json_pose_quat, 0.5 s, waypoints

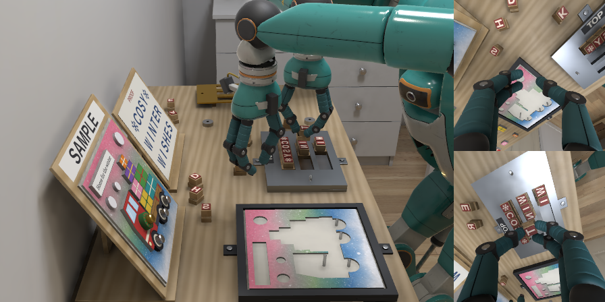R 428 67 933, 0 0 -100, -85 53 0, 12, tips 0 -15 145, 12 16 147, -12 12 145. L 561 209 954, 0 -1 -100, -89 -46 1, 20, tips 0 19 145, 12 -18 147, -12 -18 147. Base. Camera 759 965 1408, -17 -86 -49, -98 20 -1
{"right": {"position": [0.428, 0.067, 0.933], "rotation": [0.002, -0.487, 0.873, 0.000], "gripper": 0.012, "thumb": [0.000, -0.015, 0.145], "index": [0.012, 0.016, 0.147], "middle": [-0.012, 0.012, 0.145]}, "left": {"position": [0.561, 0.209, 0.954], "rotation": [0.005, 0.854, -0.520, 0.003], "gripper": 0.020, "thumb": [0.000, 0.019, 0.145], "index": [0.012, -0.018, 0.147], "middle": [-0.012, -0.018, 0.147]}, "base": [0.000, 0.000, 0.000]}

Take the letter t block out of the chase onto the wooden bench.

{"right": {"position": [0.460, -0.061, 0.940], "rotation": [-0.010, -0.374, 0.927, 0.032], "gripper": 0.011, "thumb": [0.000, -0.014, 0.145], "index": [0.012, 0.012, 0.146], "middle": [-0.012, 0.014, 0.146]}, "left": {"gripper": 0.021, "index": [0.012, -0.018, 0.146]}}
